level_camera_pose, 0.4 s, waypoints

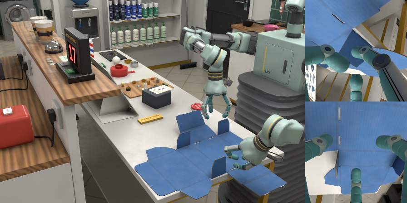R 256 607 1191, 4 99 -11, 12 -12 -99, 70, tips 0 -46 147, 36 21 146, -35 20 146. L 295 676 934, -32 84 45, 17 51 -84, 10, tips 0 0 147, 17 -9 108, -17 -10 108. Base. Camera 1531, 0 42 91, 100 0 0
R564652548504599489512488401070t500500500i500500500m500500500 L574669484468584545517551416010t500500500i500500500m500500500 B500500500

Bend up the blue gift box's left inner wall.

R566656543500600500501500400074t500501500i503502501m496502500 L564683488467581549539559429010i500500501
